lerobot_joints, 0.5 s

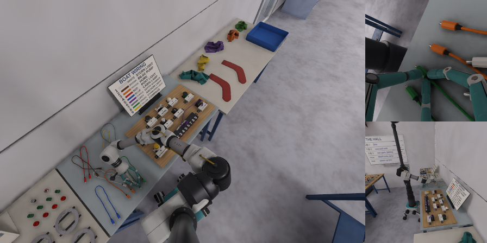R joints 66 -6 -104 53 -68 95 -130, 288 157 1, -70 -10 -71, 70 10 -71, 8, tips 0 -14 200, 9 3 199, -6 3 198. Torso joints 445. Base. Camera 33 -40 1099, 38 -27 -89, -59 -81 0
{"j1.pos": 65.6, "j2.pos": -6.1, "j3.pos": -103.9, "j4.pos": 52.6, "j5.pos": -67.9, "j6.pos": 94.7, "j7.pos": -129.7, "grip.pos": 4, "thumb_x.pos": 0.0, "thumb_y.pos": -13.8, "thumb_z.pos": 199.8, "index_x.pos": 9.1, "index_y.pos": 3.5, "index_z.pos": 198.9, "middle_x.pos": -6.2, "middle_y.pos": 3.2, "middle_z.pos": 198.5, "t1.pos": 445.4, "forward.pos": 0.0, "left.pos": 0.0, "turn_left.pos": 0.0}

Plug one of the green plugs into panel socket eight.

{"j1.pos": 66.8, "j2.pos": -5.4, "j3.pos": -103.1, "j4.pos": 54.9, "j5.pos": -67.4, "j6.pos": 95.2, "j7.pos": -128.0, "grip.pos": 0, "thumb_x.pos": 0.0, "thumb_y.pos": -13.6, "thumb_z.pos": 199.7, "index_x.pos": 1.4, "index_y.pos": 2.3, "index_z.pos": 197.1, "middle_x.pos": 3.4, "middle_y.pos": 1.6, "middle_z.pos": 195.3, "t1.pos": 445.4, "forward.pos": 0.0, "left.pos": -0.1, "turn_left.pos": 0.0}
